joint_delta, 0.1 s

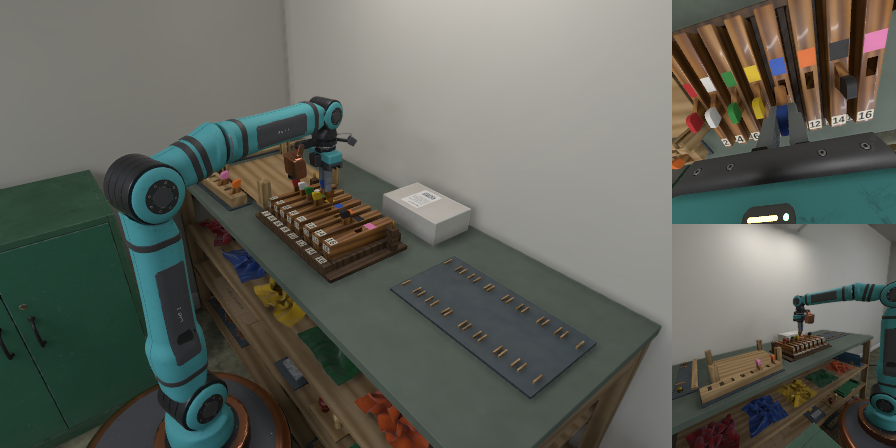R joints -20 -3 96 0 87 -163, 589 194 1027, 0 0 -100, 6 -100 0, 12. Base. Camera -12 -847 1610, 45 73 -51, 85 -53 -1

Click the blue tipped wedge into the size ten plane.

R500497521500482500488 B500500500
